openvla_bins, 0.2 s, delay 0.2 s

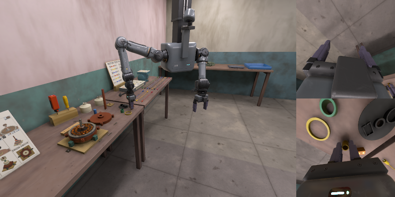R -155 78 1270, 3 92 39, -47 -33 82, 25. L 415 85 1101, 3 93 38, -93 16 -33, 94. Base. Camera 1374, -3 -92 -38

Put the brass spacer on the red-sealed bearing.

128 126 127 128 128 128 0 128 128 128 128 128 128 255 128 128 128
